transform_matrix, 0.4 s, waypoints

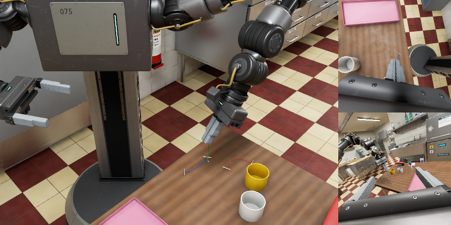R 460 -28 275, 19 98 -7, 98 -19 -8, 110. L 418 337 134, 20 -43 -88, -91 -42 -1, 1. Camera 1082 230 719, -80 1 -60, 1 100 0
right matrix: 0.091 0.978 0.189 0.460 0.053 -0.194 0.980 -0.028 0.994 -0.079 -0.069 0.275; gripper: 0.110
left matrix: 0.365 -0.908 0.205 0.418 -0.802 -0.418 -0.428 0.337 0.474 -0.008 -0.881 0.134; gripper: 0.001

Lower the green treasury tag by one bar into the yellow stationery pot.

right matrix: 0.091 0.978 0.190 0.461 0.053 -0.195 0.979 -0.028 0.994 -0.079 -0.070 0.274
left matrix: 0.461 -0.852 0.248 0.437 -0.752 -0.524 -0.400 0.388 0.471 -0.002 -0.882 0.189; gripper: 0.000
